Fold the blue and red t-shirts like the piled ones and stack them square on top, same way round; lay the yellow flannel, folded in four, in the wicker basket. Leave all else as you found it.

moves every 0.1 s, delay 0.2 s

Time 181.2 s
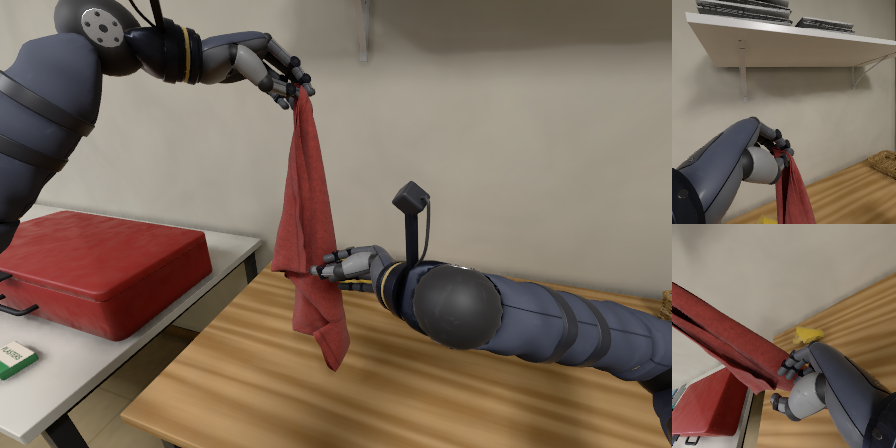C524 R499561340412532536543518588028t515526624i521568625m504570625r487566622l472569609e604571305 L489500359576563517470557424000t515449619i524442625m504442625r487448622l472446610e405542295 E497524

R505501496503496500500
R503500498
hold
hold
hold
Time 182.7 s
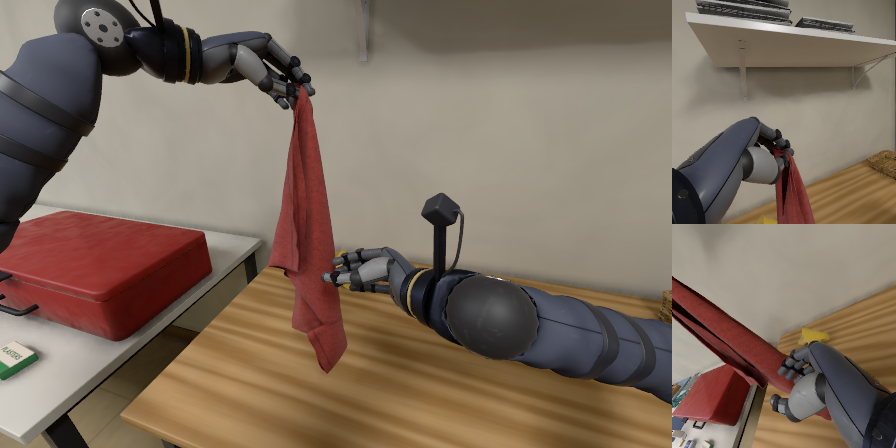C524 R502561338410530530535513593030t515524624i521569625m504570625r487570622l472572609e611573299 L489500359576563517470557424000t515449619i524442625m504442625r487448622l472446610e405542295 E497524

hold
hold
hold
hold
hold
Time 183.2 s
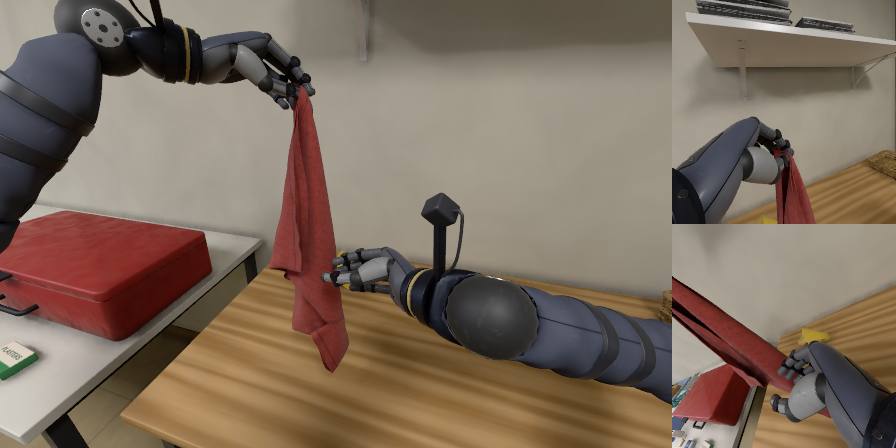C524 R502561338410530530535513593030t515524624i521569625m504570625r487570622l472572609e611573299 L489500359576563517470557424000t515449619i524442625m504442625r487448622l472446610e405542295 E497524

hold
hold
hold
hold
hold
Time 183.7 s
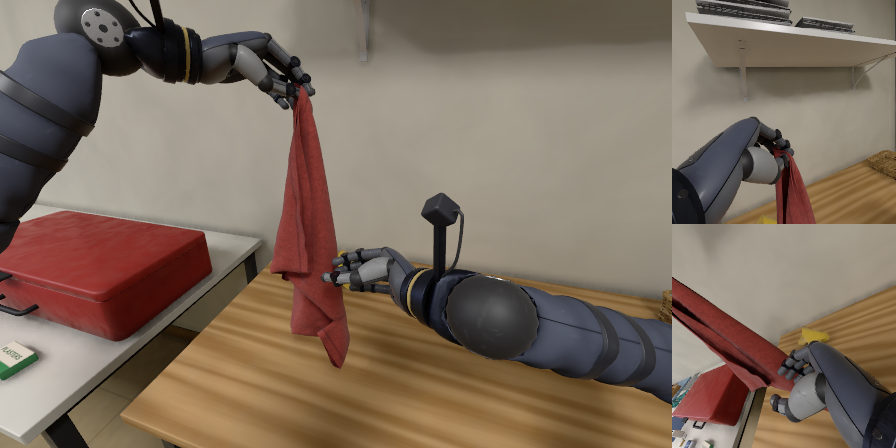C524 R502561338410530530535513593030t515524624i521569625m504570625r487570622l472572609e611573299 L489500359576563517470557424000t515449619i524442625m504442625r487448622l472446610e405542295 E497524

hold
hold
hold
hold
hold
hold
